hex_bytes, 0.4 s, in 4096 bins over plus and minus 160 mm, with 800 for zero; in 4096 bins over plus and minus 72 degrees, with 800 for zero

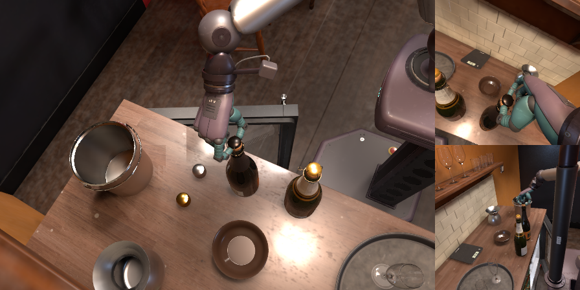R -57 637 261, 23 97 -13, -50 0 -87, 13, tips 22 27 108, 18 65 108, 6 45 62, -10 43 56, -22 42 51. Camera 1855, -13 92 38, 99 14 0

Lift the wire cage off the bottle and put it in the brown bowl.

7FE805808800800800AB07D274C8027E48CA8018007F384E8017F781B8057E4822
